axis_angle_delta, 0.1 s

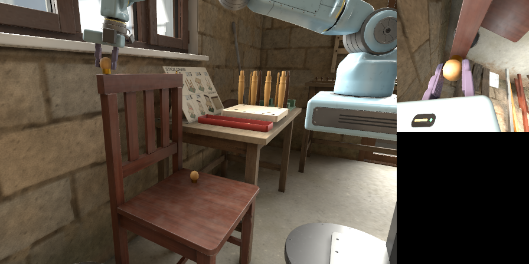R 698 382 901, 14 6 -99, -85 -51 -15, 33. Camera 115 873 892, 49 -83 -25, -86 -51 1

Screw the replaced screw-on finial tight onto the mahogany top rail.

position: -0.2 0.7 0.1; rotation: 0.24 0.09 -0.97 25.3; gripper: 2.5
